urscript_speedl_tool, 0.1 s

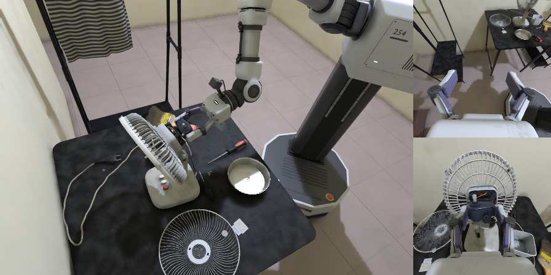R -8 531 469, -80 27 -54, -56 2 83, 55. L 846 473 278, -81 51 -28, -31 2 95, 96. Camera 1533, 8 77 64, 100 -10 0

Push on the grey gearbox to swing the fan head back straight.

speedl(in_tool([0.022, 0.005, 0.009, 0.00, 0.00, 0.00]), a=5) # right
rq_move(133) # right
speedl(in_tool([0.003, 0.003, 0.003, 0.00, 0.00, 0.00]), a=5) # left
rq_move(0) # left
